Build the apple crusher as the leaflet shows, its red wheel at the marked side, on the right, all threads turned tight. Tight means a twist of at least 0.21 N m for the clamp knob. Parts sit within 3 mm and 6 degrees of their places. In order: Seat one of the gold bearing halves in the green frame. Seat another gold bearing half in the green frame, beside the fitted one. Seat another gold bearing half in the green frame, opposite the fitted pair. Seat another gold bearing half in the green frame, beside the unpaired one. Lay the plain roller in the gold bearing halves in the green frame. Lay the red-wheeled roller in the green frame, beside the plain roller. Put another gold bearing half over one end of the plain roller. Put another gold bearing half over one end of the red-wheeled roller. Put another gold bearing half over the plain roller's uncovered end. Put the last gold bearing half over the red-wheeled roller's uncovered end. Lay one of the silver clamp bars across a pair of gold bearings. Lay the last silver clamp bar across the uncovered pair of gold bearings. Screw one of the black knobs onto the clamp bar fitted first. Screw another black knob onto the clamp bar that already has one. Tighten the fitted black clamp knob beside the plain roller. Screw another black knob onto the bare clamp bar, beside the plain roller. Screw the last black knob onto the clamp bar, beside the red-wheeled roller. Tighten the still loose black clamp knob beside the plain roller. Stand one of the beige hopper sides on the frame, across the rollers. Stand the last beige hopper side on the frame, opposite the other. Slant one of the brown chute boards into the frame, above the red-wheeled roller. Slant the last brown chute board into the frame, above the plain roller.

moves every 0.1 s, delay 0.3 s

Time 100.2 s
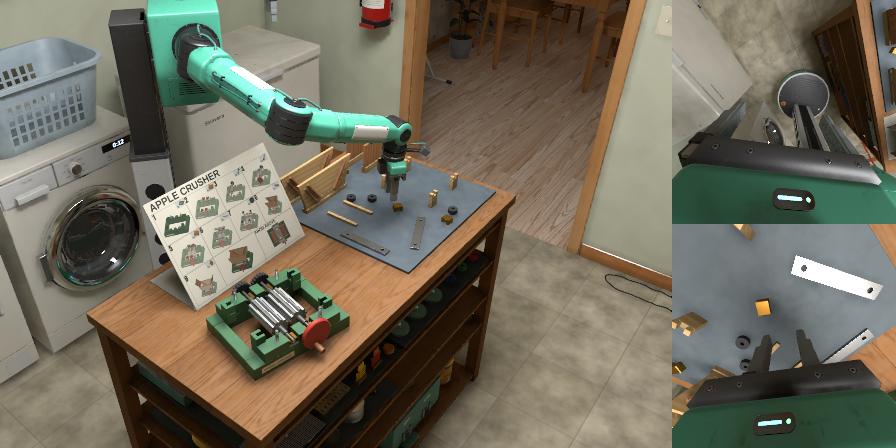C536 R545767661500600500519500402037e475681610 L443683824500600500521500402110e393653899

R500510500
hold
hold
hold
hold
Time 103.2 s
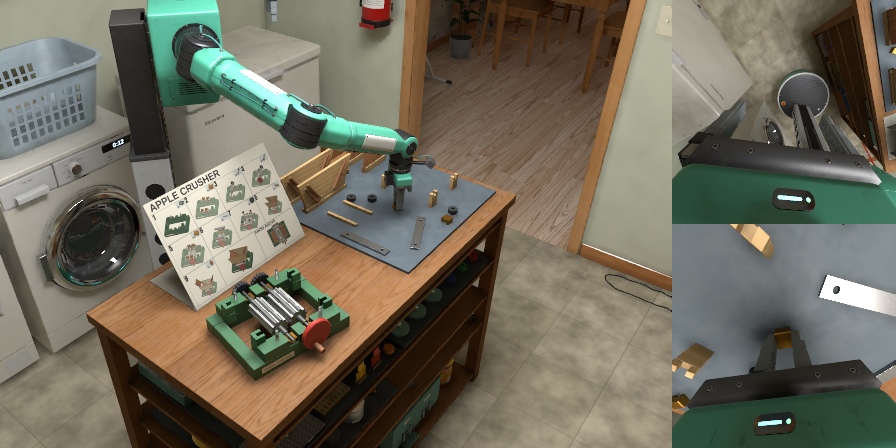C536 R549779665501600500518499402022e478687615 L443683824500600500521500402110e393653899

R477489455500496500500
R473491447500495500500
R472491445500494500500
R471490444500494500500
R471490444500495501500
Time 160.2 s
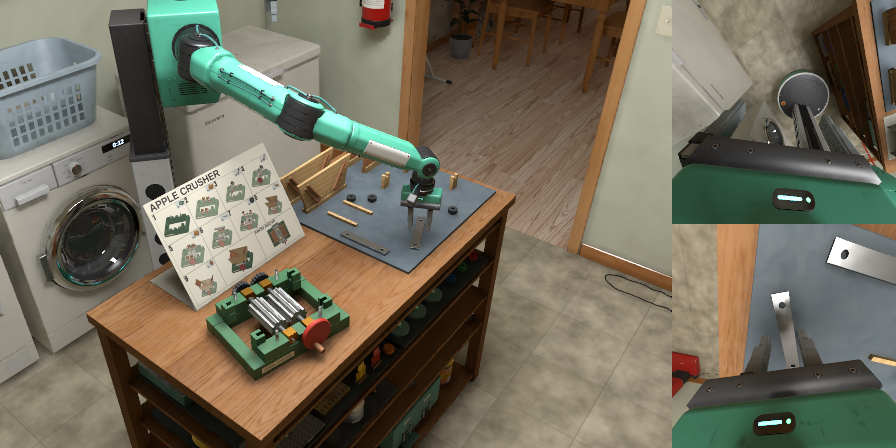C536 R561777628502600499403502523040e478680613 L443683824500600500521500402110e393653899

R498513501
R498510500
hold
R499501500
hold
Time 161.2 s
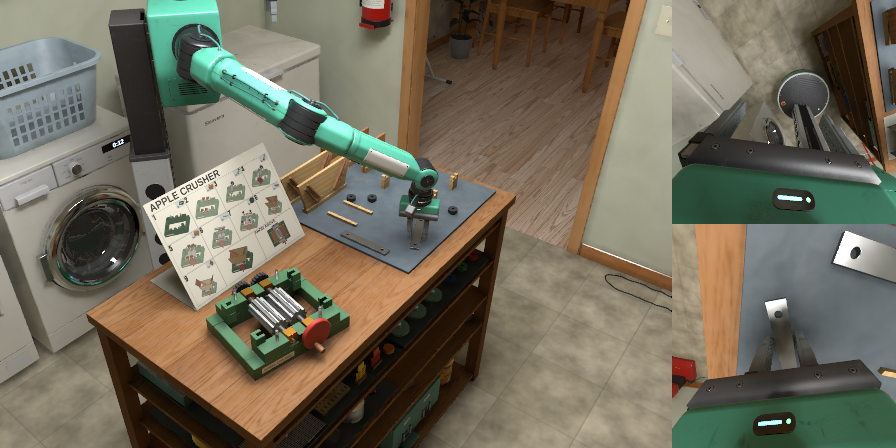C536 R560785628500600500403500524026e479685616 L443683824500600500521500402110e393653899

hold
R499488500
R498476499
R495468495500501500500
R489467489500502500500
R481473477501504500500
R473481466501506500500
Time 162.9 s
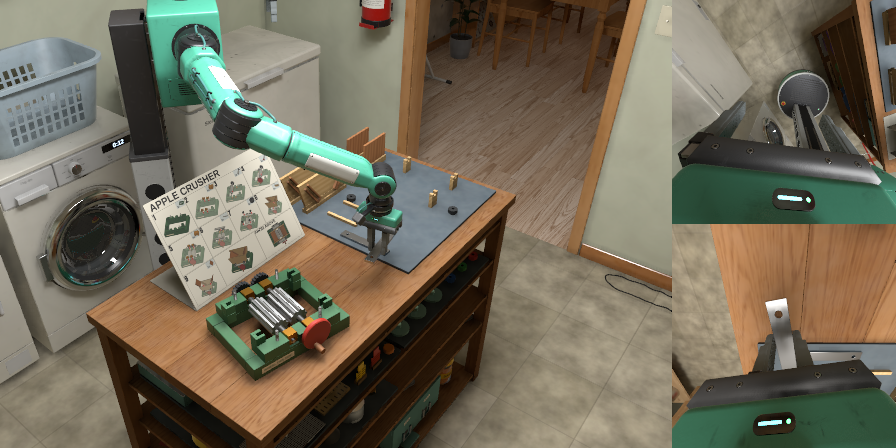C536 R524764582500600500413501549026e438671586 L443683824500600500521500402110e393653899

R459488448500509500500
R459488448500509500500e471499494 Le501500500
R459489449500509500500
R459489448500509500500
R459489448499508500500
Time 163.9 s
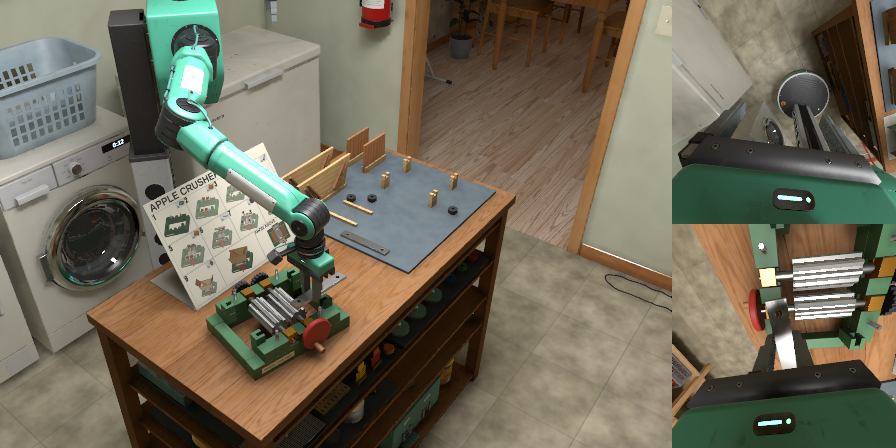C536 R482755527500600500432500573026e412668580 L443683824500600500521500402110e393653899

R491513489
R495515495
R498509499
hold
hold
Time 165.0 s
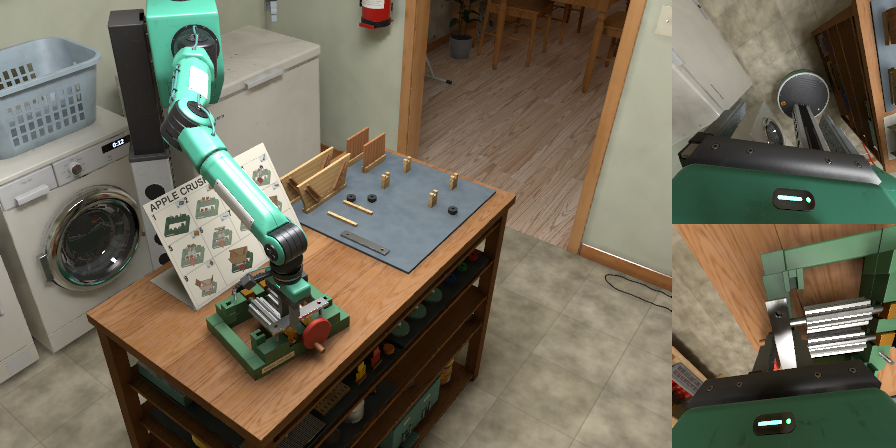C536 R473761516500600499437500577026e415669580 L443683824500600500521500402110e393654899

hold
hold
hold
hold
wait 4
R499498501501501501500
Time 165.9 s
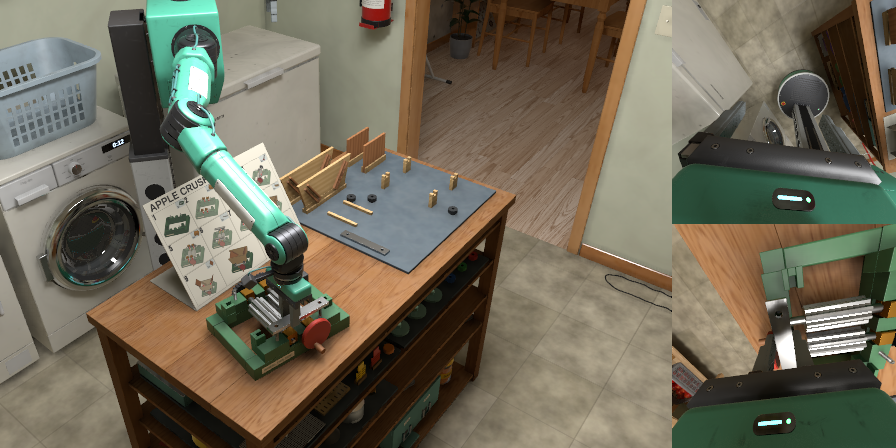C536 R474761517500600499436500577026e415669580 L443683824500600500521500402110e393654899

R500499501501501502500
R500502501
R499503501
R498504501
R498503501
R498504501
R499503501
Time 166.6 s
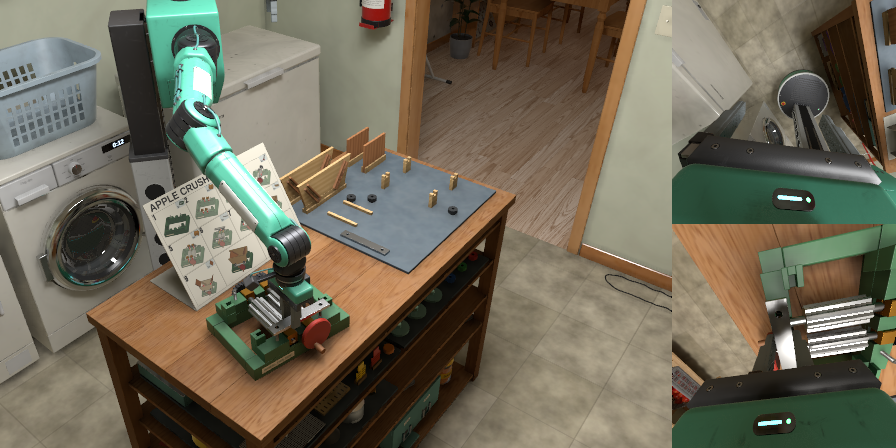C536 R474763517498600500437498578026e419670580 L443683824500600500521500402110e393654899

R499503501
R499503501
R498504501
R498503501
R498503501
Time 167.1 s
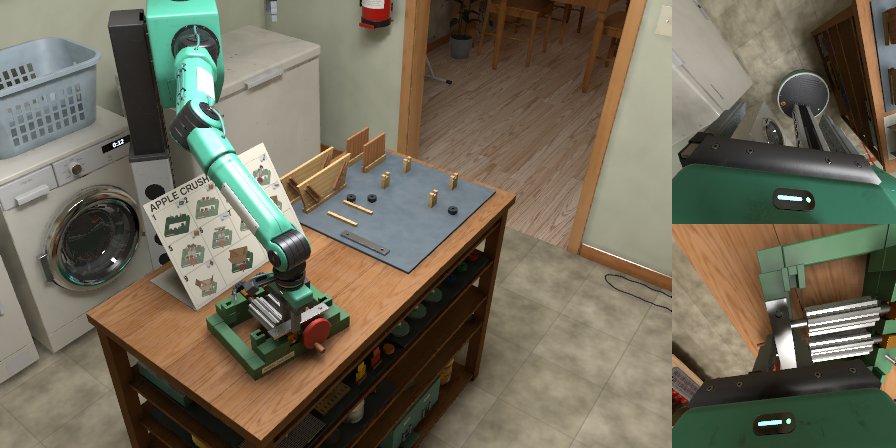C536 R474766517498600500437498578026e421670581 L443683824500600500521500402110e393654899

R499503501
R499502501
hold
R499497501
hold
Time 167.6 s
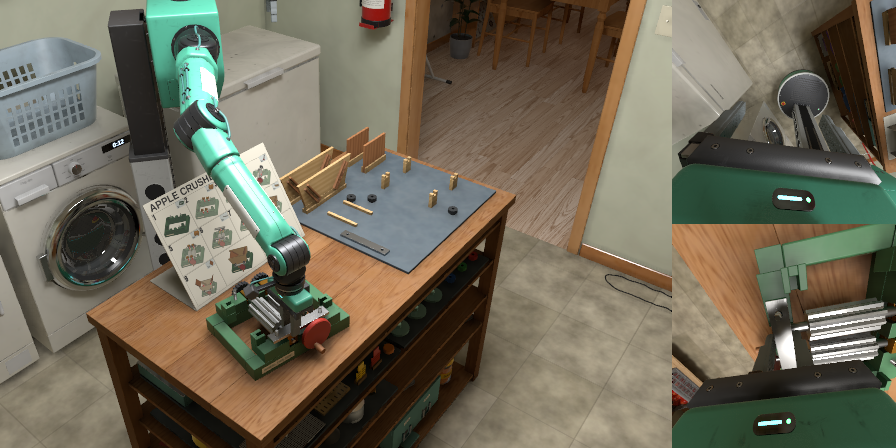C536 R474769517498600500437499578026e423671581 L443683824500600500521500402110e393654899

hold
hold
hold
hold
R498499501500500500510
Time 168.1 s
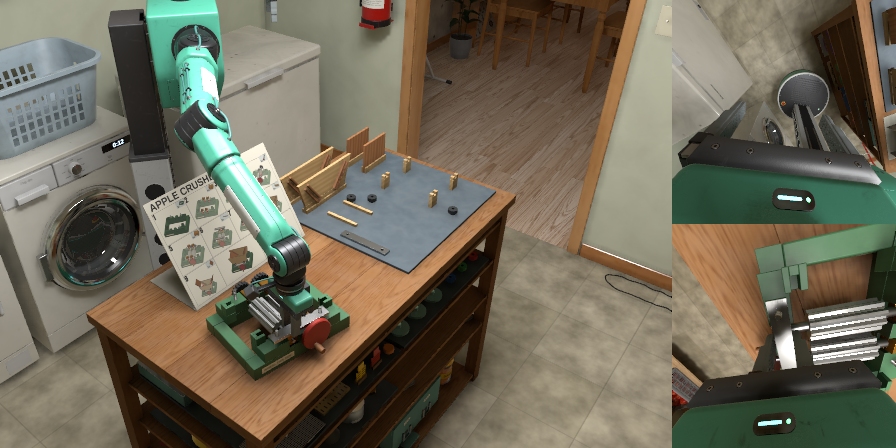C536 R474769517498600500437498578026e423671581 L443683824500600500521500402110e393654899

R499499501500500500506
R499498501
hold
hold
hold
hold
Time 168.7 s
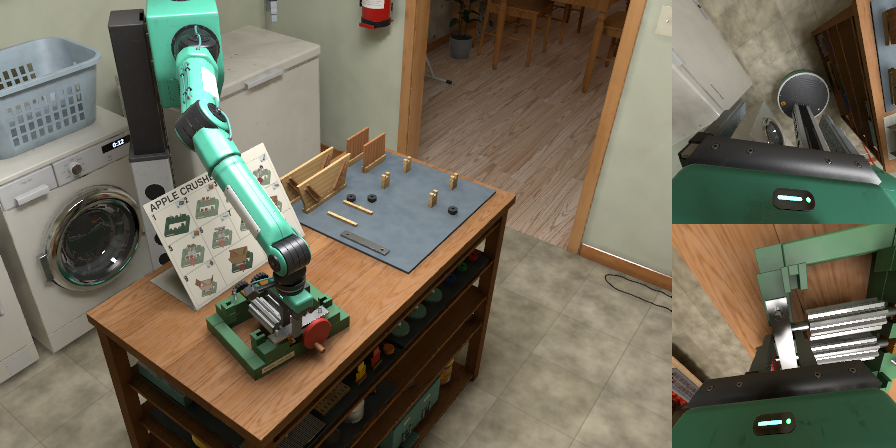C536 R474769517498600500437498578032e423671581 L443683824500600500521500402110e394654899

hold
R498498501
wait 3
R499489501
R500479501
R500471504500498500500
R502470509500496500500
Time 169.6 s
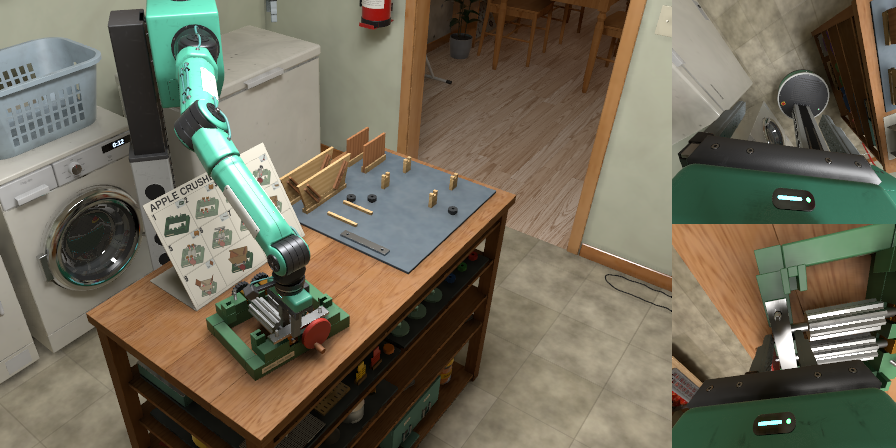C536 R474768517497600500437498578032e422670581 L443683824500600500521500402110e394654899

R507478518500492499500
R512489528500487499500
R517499540501481500500
R520504549501476500508
R523506555501473499500e495500499
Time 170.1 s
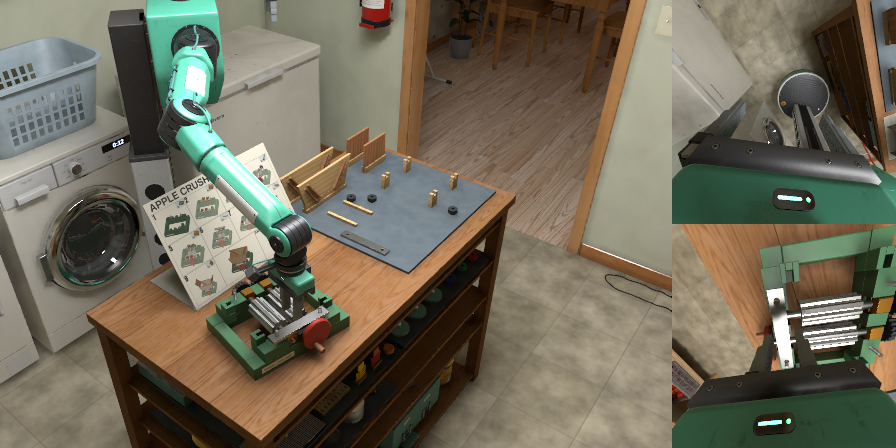C536 R476757522498600500431499572032e411668579 L443683824500600500522500402110e394654899

R523506557501473499500e499502499
R524507558501473499500e506503500
R524507557501472500500e511502501
R524507557501472500500
R525506558501472499500
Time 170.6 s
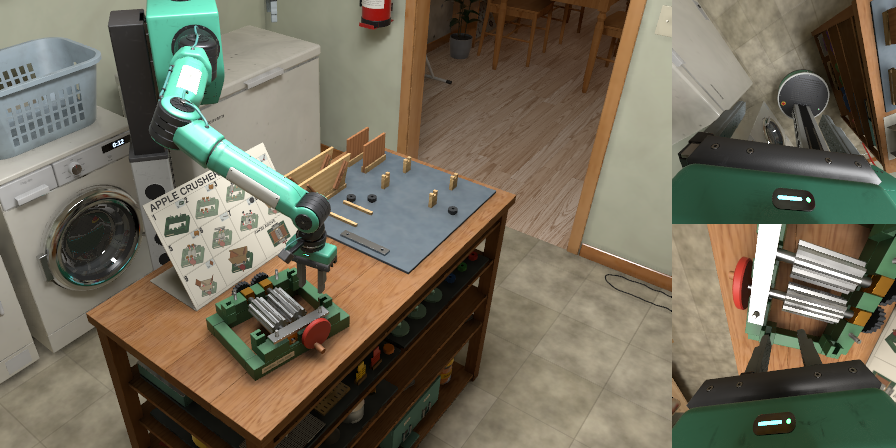C536 R488759548498600500406499535040e410668579 L443683824500600500521500402110e394654899

R524507557500472499500
R524507558500472499500
R524506557501473500500
R524506557501473500500
R524507556501473499500
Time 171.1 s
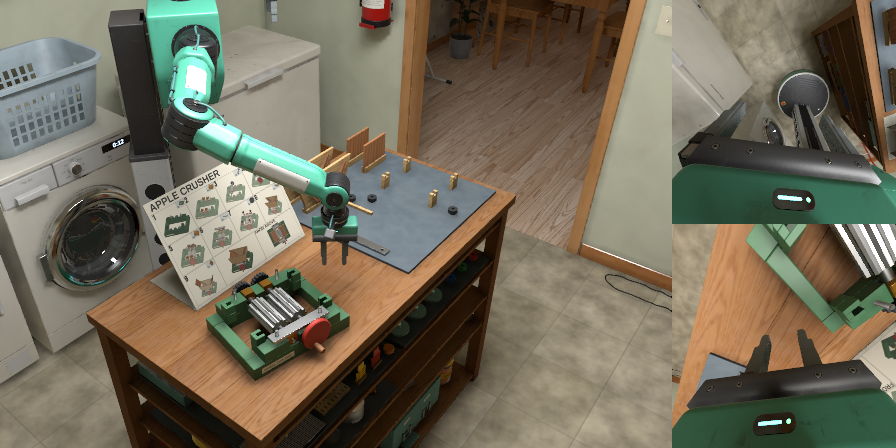C536 R502764577499600499401499485040e419669580 L443683824500600500521500402110e394654899

R523507556500472499500
R522506553500474499500
R520506548500477499500e535504512
R515510537501482500500
R511514526500488500500
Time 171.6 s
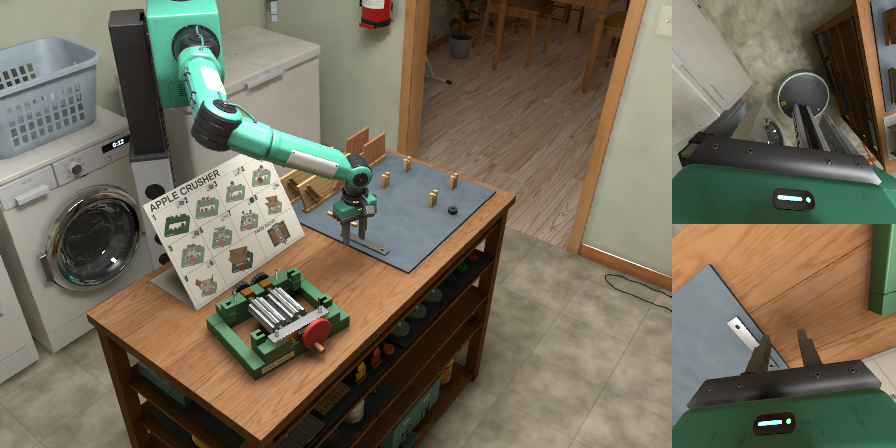C536 R515768606499600499421499439040e436672585 L443683824500600500521500402110e394654899

R504517514500493500500
R501516506
R499509501
hold
R499499500
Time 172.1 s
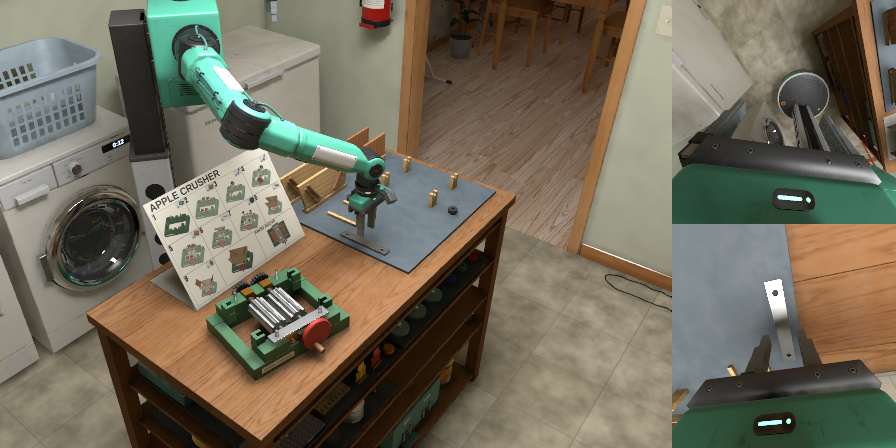C536 R522775621500600499438499421040e448674590 L443683824500600500521500402110e394654899

hold
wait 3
R499499499
hold
R499499500
hold
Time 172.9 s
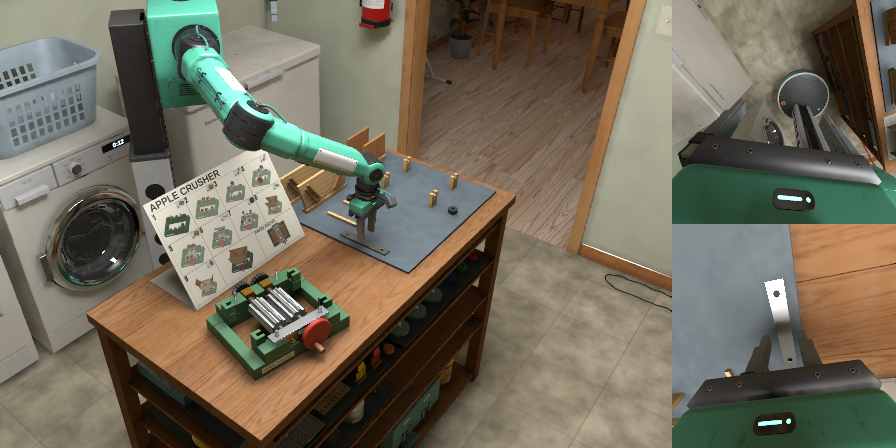C536 R522777621500600500438500421040e448674590 L443683824500600500521500402110e394654899

hold
R497507502
R496516503500499499500
R497519502
R499516501
R499509501
hold
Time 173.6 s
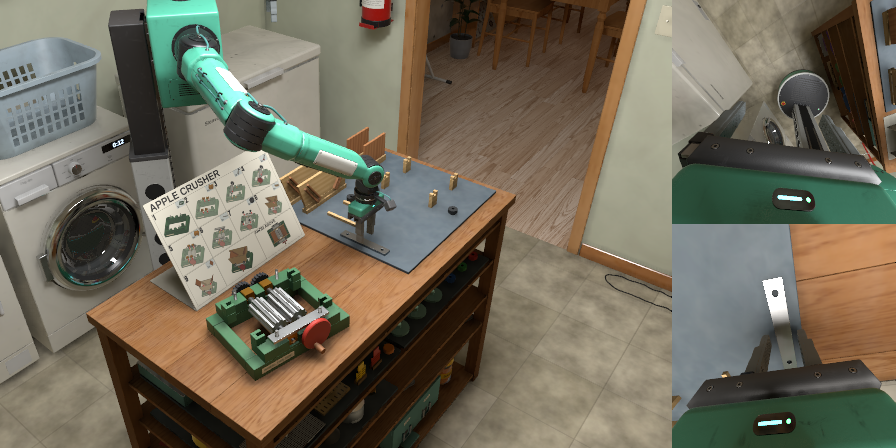C536 R521781621500600500439500421040e450676591 L443683824500600500521500402110e394654899

hold
R499498501500500500474
hold
hold
R499499500
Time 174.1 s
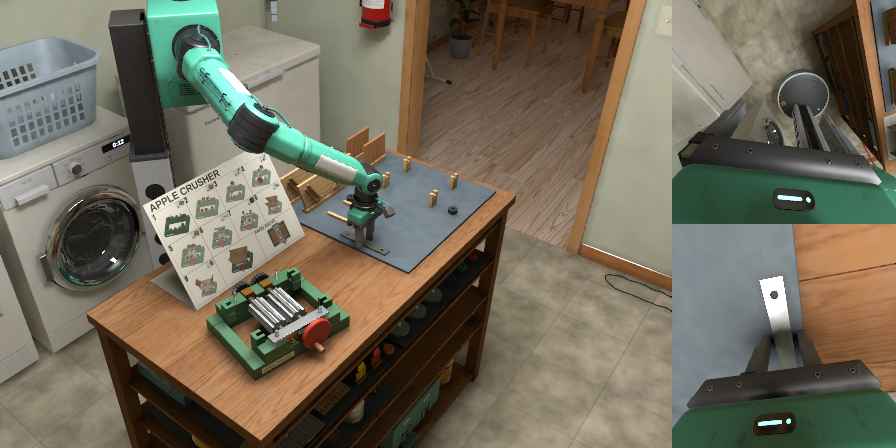C536 R521785621500600500439500421040e451677591 L443683824500600500521500402110e394654899

hold
hold
R499488500
R498477499
R494468496500498500500
R488466491500494500500
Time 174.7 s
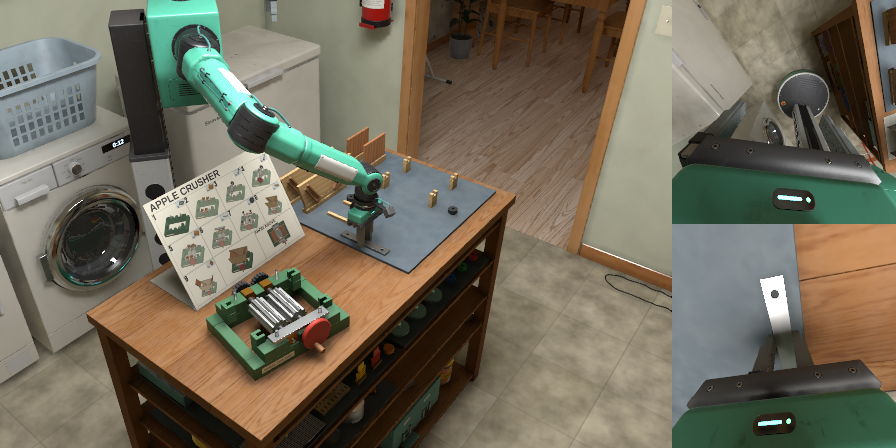C536 R521784622500600500439500421026e450676591 L443683824500600500521500402110e394654899

R478472481500488500500
R469479471500483500500
R460485463500479500500
R455486458500476501500
R452486456500475501500
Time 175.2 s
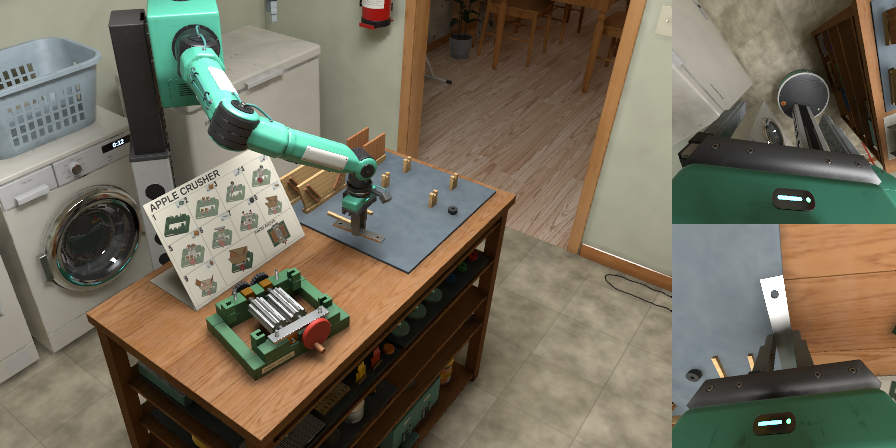C536 R513770614500600500452500412026e435672585 L443683824500600500521500402110e394654899

R452485456500474501500e444492491
R453485457501474500500e446494495
R453485457501474500500e446496498
R452485456500474500500
R451486456500474501500
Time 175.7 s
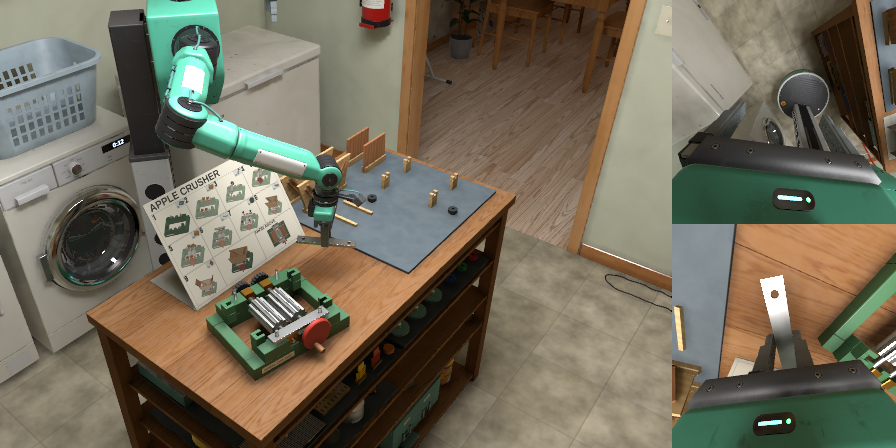C536 R489763591499600500496500400026e407667579 L443683824500600500521500402110e394654899

R452486456500474501500
R453485456500474501500e458493508
R458486461500477500500e465498508
R462489465500479500500
R470497473500484500500
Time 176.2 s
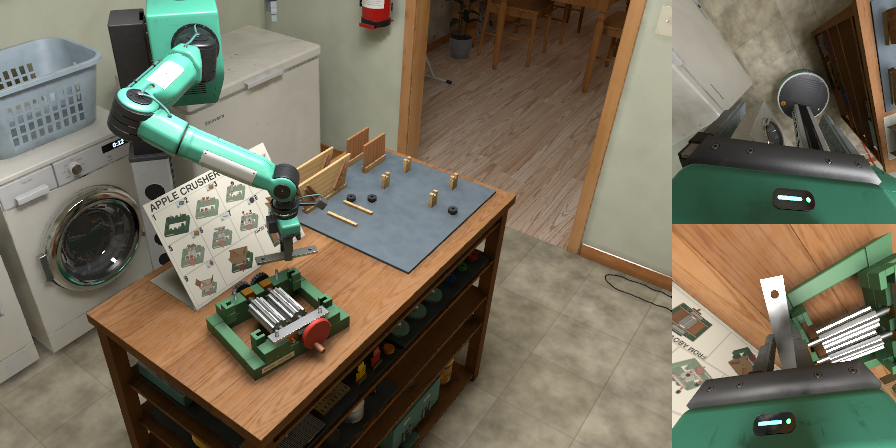C536 R464757568498600500541501409026e381662582 L443683824500600500521500402110e394653899

R479507482500489501500
R489513491500494501500
R495515497
R498510500
hold
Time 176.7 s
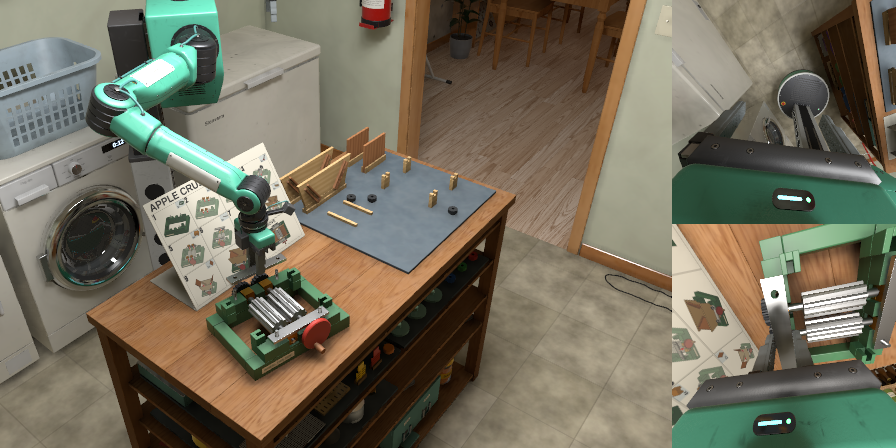C536 R450758555497600500563502422026e373662584 L443683824500600500521500402110e394654899

hold
hold
hold
R499498501
hold
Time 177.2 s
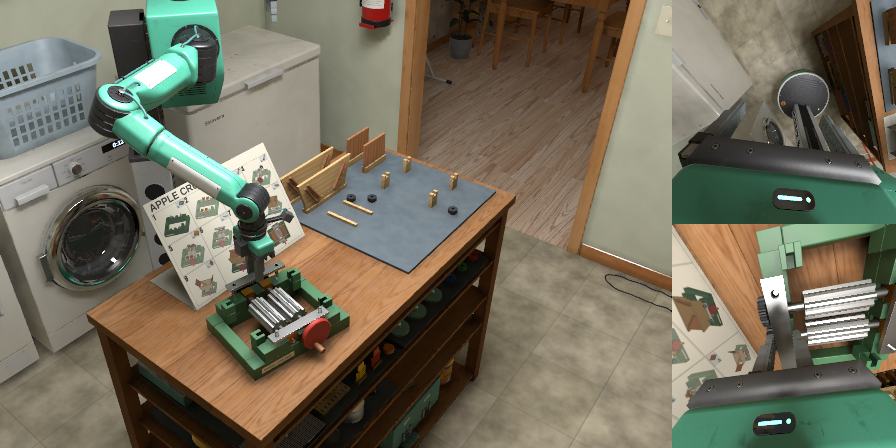C536 R450761555497600500563502423026e374662584 L443683824500600500521500402110e394654899

R499498502
Re496504501
hold
hold
hold
hold
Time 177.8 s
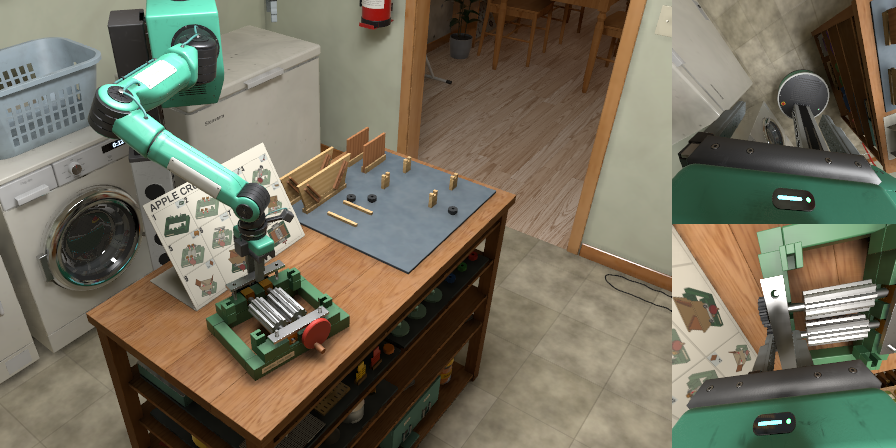C536 R450761555497600500563502423026e374663584 L443683824500600500521500402110e394654899

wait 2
R499498500500500499500
R498499499499500497500
R498500499499500497500
R498501500
R499503501
R499504501
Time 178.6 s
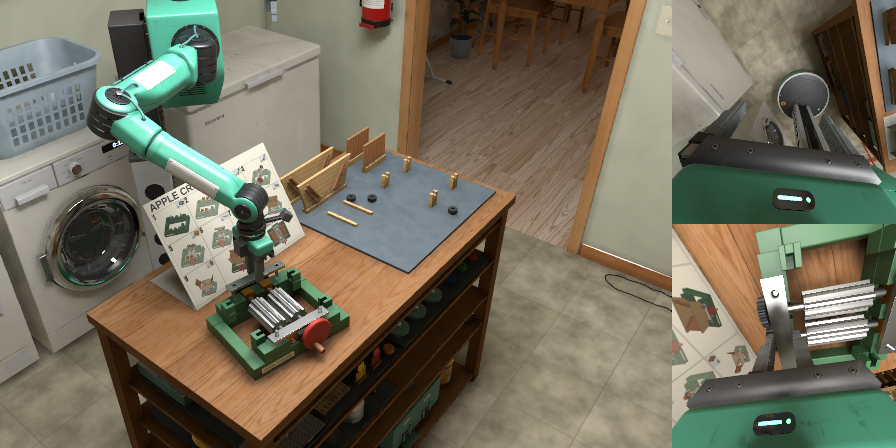C536 R450761555500600499563499423026e372664584 L443683824500600500521500402110e394654899

R499504501
R499504501
R499503501
R499503501
R499504501
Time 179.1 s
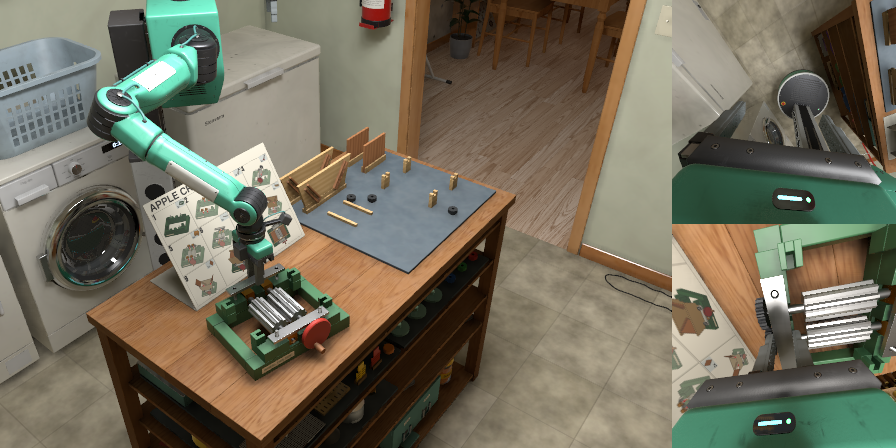C536 R450764555500600499563499423026e373664584 L443683824500600500521500402110e394654899

R499504501
R499503500
R499503500
R499503501
R499502501
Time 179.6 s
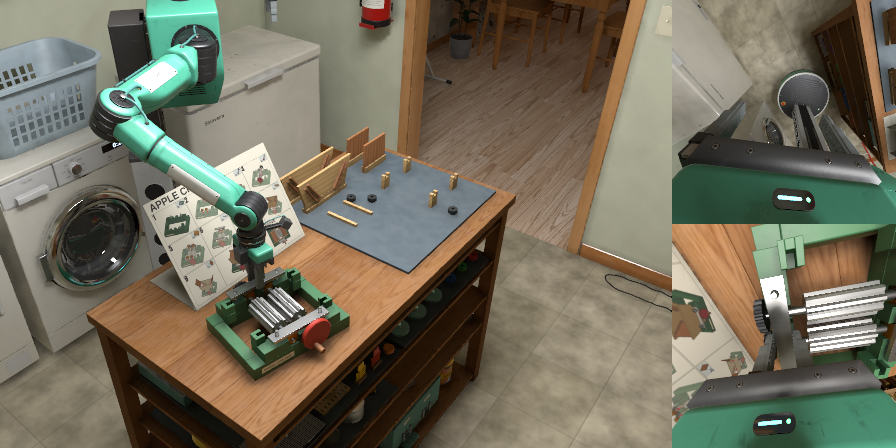C536 R450767555500600499563499423026e375665583 L443683824500600500521500402110e394654899

R499501501
hold
hold
R498499501500500499510
R498499501500500499506
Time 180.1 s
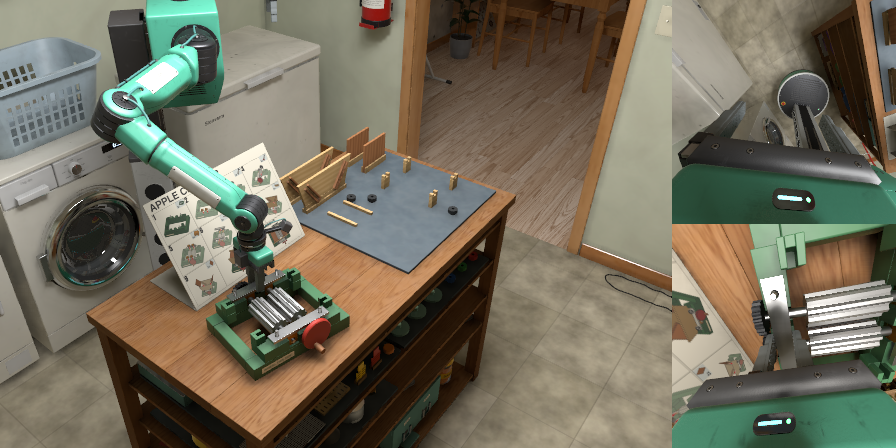C536 R450769555500600499563499423026e376665583 L443683824500600500521500402110e394654899

R499499500500500500500
hold
hold
hold
hold
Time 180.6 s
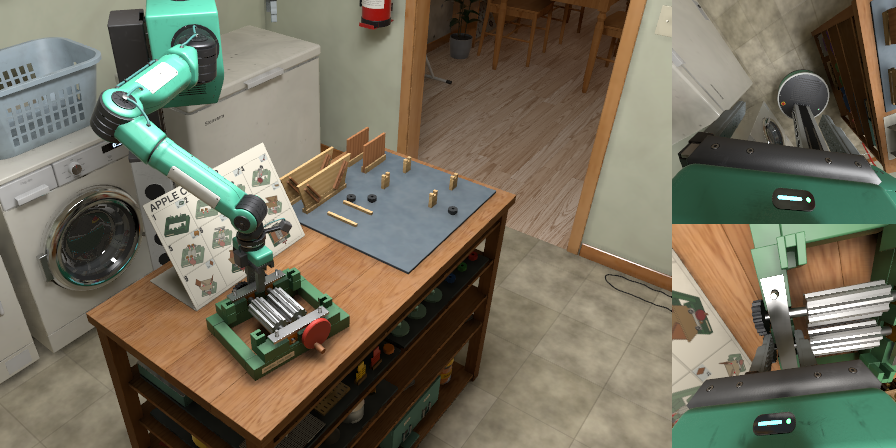C536 R450769555500600499563499423032e376665583 L443683824500600500521500402110e394654899

R498488501
R499477502e490497503
R501471505
R504471511
R509480521500499500500
R514491532500498500500
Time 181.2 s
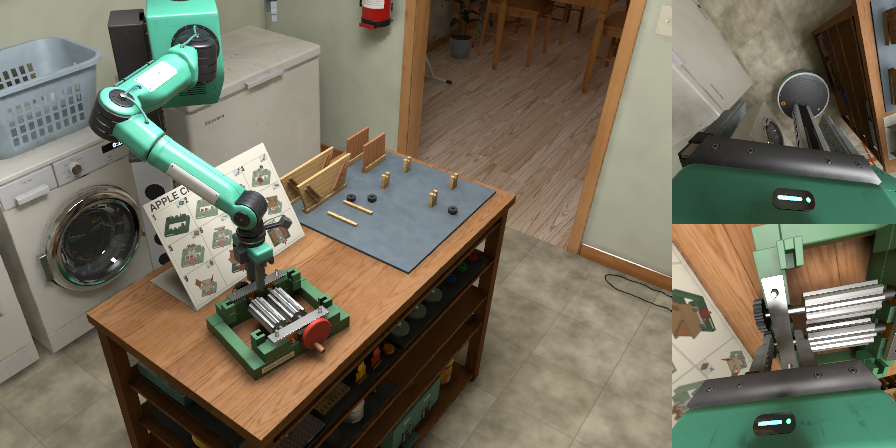C536 R450763555500600499563499423032e372663584 L443683824500600500521500402110e394653899

R521500544500497500500e513501496
R525503553500497500512e517505495
R527505558500497500500
R527505559500497500500
R528505559501497500500
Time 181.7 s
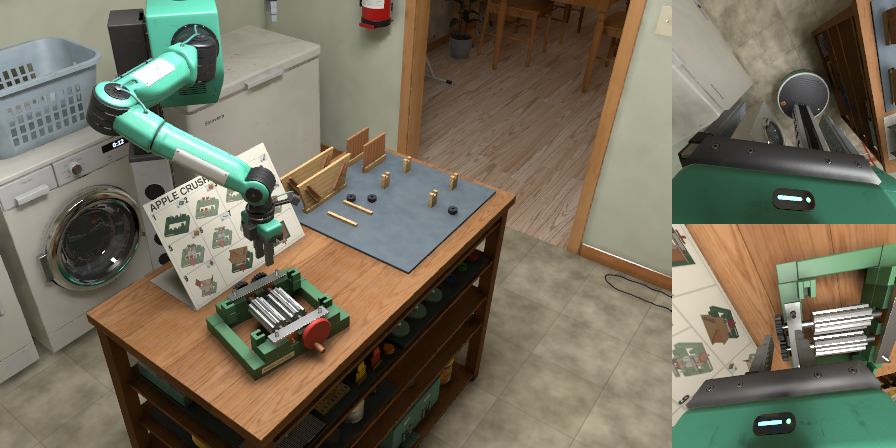C536 R458757571500600499566499425032e376662583 L443683824500600500521500402110e394653899

R527505559501497500500e538507493
R527505560501497500500e544511495
R528505558500497500500e547510496
R527506558500497500500
R528505559500497500500
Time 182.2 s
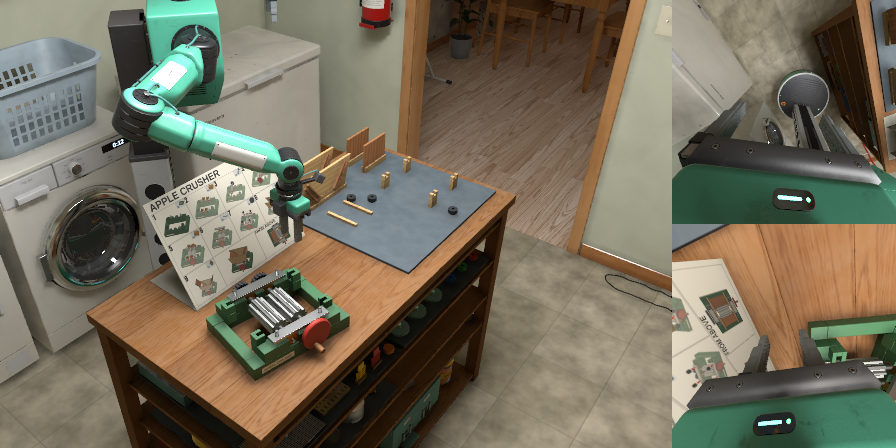C536 R474760601500600499570499428044e395665580 L443683824500600500521500402110e394653899

R528505559500497500500
R527505558500497500500
R527505559501497499500
R527505558501497499500
R528505558500497500500e565508526
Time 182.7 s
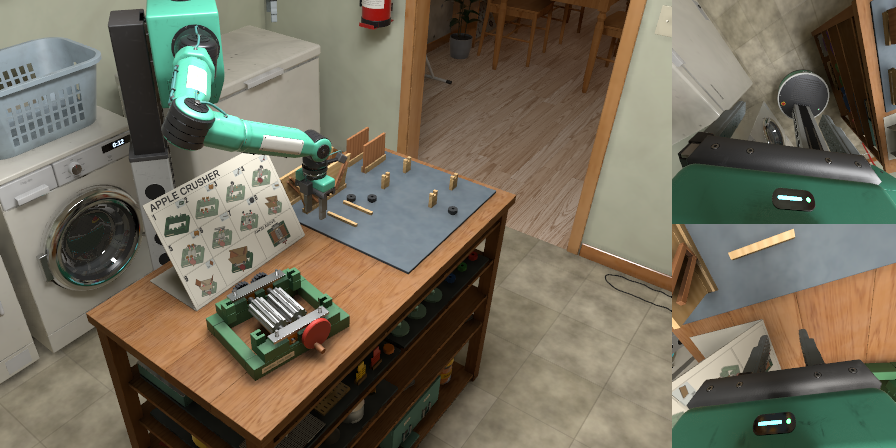C536 R489764632500600499573499432044e426670582 L443683824500600500521500402110e394654899

R528505558500497500500
R528504556500497499500
R523506550500497500500
R518509540
R512513528501498500500
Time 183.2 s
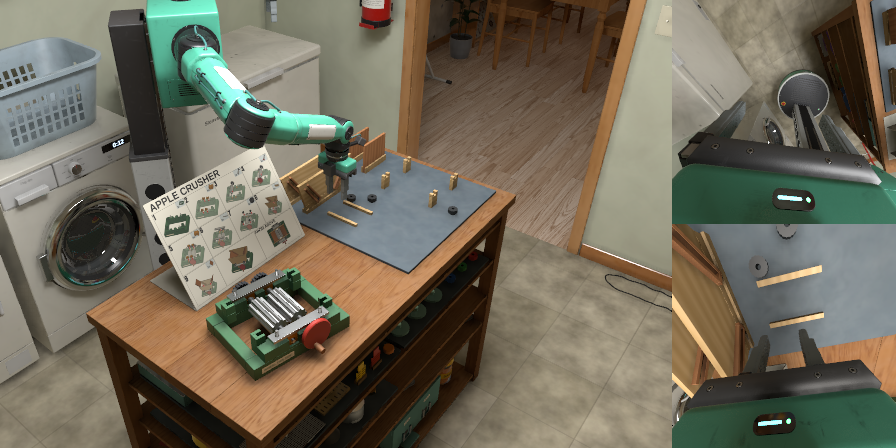C536 R505767662500600499577499436044e458675595 L443683824500600500521500402110e394654899

R506517516
R502517507
R500511501500500499500
hold
hold
